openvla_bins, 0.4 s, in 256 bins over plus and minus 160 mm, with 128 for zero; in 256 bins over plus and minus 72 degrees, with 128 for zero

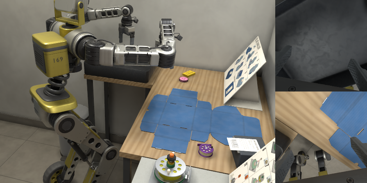R 143 -153 1575, -1 89 45, 59 37 -72, 110. L -72 -300 1836, -5 86 50, 58 43 -69, 110. Base. Camera 775, 3 -88 -47

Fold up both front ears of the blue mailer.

128 128 128 128 128 128 255 128 128 128 128 128 128 255 134 127 103
